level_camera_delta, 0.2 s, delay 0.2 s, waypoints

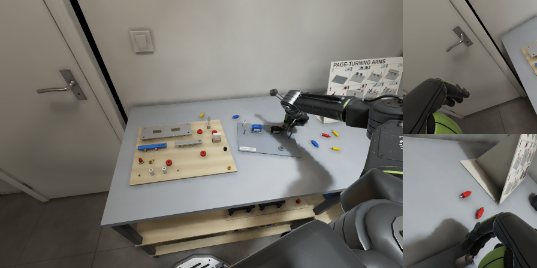R 423 540 580, 0 100 3, 87 -1 49, 26, tips 15 26 124, 24 67 126, 6 67 126, -10 40 64, -22 39 58. L -391 202 141, 0 100 0, 39 0 -92, 96, tips 15 12 123, 21 -106 124, 4 -106 125, -13 -107 122, -28 -104 102. Base. Head -23 46. Camera 577, 0 72 70, 100 0 0

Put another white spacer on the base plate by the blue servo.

R500483499500500500501t500500500i500500500m500500500r500500502l500500501 L500500500500500500500 B500500500
